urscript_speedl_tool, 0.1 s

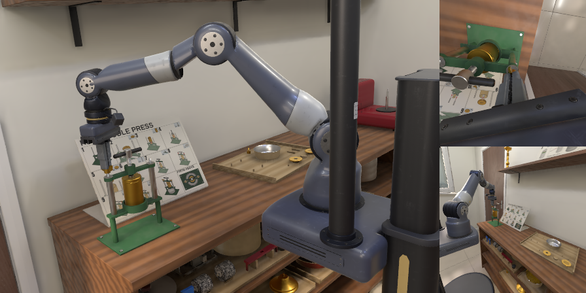R -338 352 1060, -1 100 0, -37 0 -93, 3. Base. Camera 597, -2 29 96, 100 7 0

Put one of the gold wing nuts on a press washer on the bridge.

speedl(in_tool([0.000, -0.002, 0.027, 0.00, 0.00, 0.00]), a=5)
rq_move(255)
set_base([0.000, 0.000, 0.00])
